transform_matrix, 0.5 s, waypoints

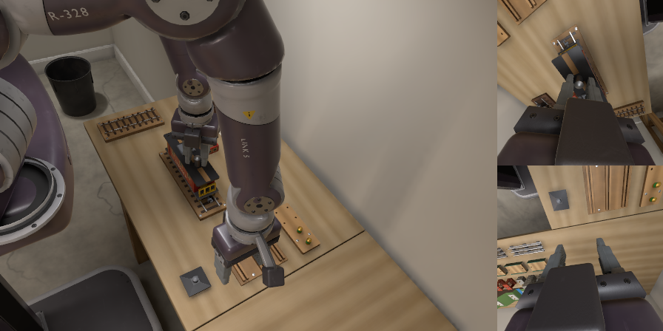R 328 -332 971, 0 0 -100, 100 -1 0, 61. L 397 -38 923, 1 0 -100, -77 64 -1, 26. Base. Camera 128 -558 1563, 42 52 -75, 84 -54 10
right matrix: 0.005 1.000 -0.005 0.328 1.000 -0.005 0.003 -0.332 0.003 -0.005 -1.000 0.971; gripper: 0.061
left matrix: -0.641 -0.768 0.008 0.397 -0.768 0.641 0.001 -0.038 -0.006 -0.006 -1.000 0.923; gripper: 0.026
base: 0.000 0.000 0.000

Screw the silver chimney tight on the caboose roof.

right matrix: 0.006 1.000 -0.005 0.328 1.000 -0.006 0.001 -0.332 0.001 -0.005 -1.000 0.971
left matrix: 0.388 -0.922 0.005 0.397 -0.922 -0.388 0.003 -0.039 0.000 -0.006 -1.000 0.923
